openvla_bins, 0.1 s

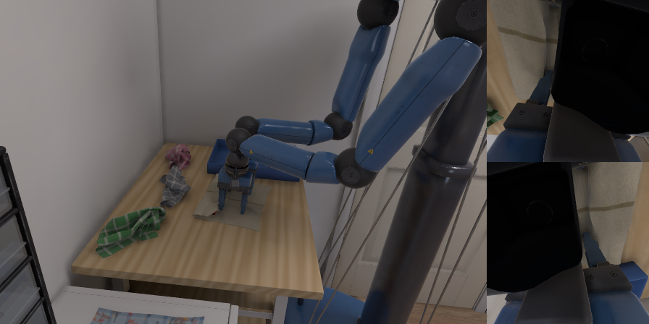R -11 91 1103, -10 89 44, -97 -18 14, 58. L -34 140 1002, -10 89 45, 97 18 -14, 58. Base. Camera 583, 6 -90 -44

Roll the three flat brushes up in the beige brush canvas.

129 129 127 128 128 128 182 129 129 128 128 128 128 182 128 128 128
